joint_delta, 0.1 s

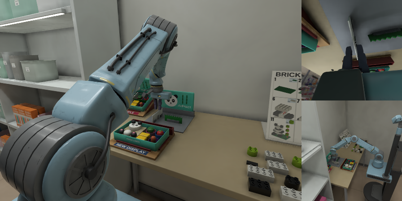R joints 2 57 30 71 -48 69 13, 680 146 73, 0 0 -100, 0 -100 0, 12. Torso joints 523. Base. Camera -58 -221 367, 84 46 -30, 47 -88 -3

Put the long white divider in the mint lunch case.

R500503499502500494503500
